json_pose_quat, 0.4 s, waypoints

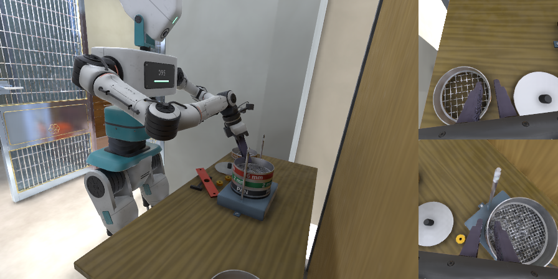R 513 75 902, 36 24 -90, 55 -83 0, 26. L 437 367 842, 50 3 -87, 6 -100 0, 26. Base. Camera 657 -741 1224, -34 89 -30, 92 38 7
{"right": {"position": [0.513, 0.075, 0.902], "rotation": [0.063, -0.933, -0.282, -0.214], "gripper": 0.026}, "left": {"position": [0.437, 0.367, 0.842], "rotation": [0.010, -0.966, -0.030, -0.257], "gripper": 0.026}, "base": [0.000, 0.000, 0.000]}

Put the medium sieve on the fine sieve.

{"right": {"position": [0.509, 0.057, 0.943], "rotation": [0.060, -0.938, -0.266, -0.216]}}
